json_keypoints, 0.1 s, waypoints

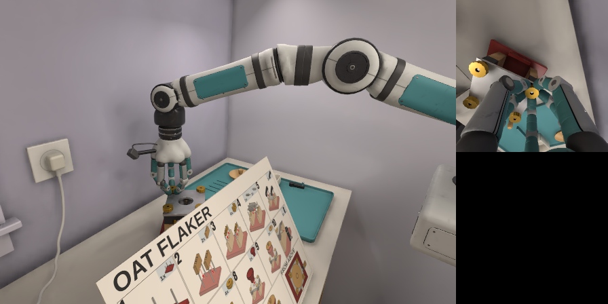R 701 355 905, 0 1 -100, 36 -93 -1, 21, tips 0 -18 147, 17 -6 146, 11 15 147, -11 15 147, -17 -6 147. Base. Camera 166 722 1259, 62 -70 -36, -73 -68 4
{"arm": {"points": [701.4, 354.2, 1025.0, 693.8, 373.9, 905.2, 708.5, 335.9, 904.9], "thumb": [0.0, -18.1, 146.6], "index": [17.1, -5.8, 146.3], "middle": [11.3, 14.7, 146.7], "ring": [-11.3, 14.7, 146.8], "little": [-17.4, -6.0, 146.8]}, "base": [0.0, 0.0, 0.000]}

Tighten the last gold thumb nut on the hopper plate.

{"arm": {"points": [700.8, 354.2, 1025.2, 704.6, 367.7, 905.3, 697.0, 342.0, 905.2], "thumb": [0.0, -9.8, 142.7], "index": [6.0, -0.9, 140.3], "middle": [2.9, 4.7, 139.9], "ring": [-3.3, 3.8, 140.0], "little": [-4.5, -1.6, 139.9]}, "base": [0.1, -0.1, -0.001]}
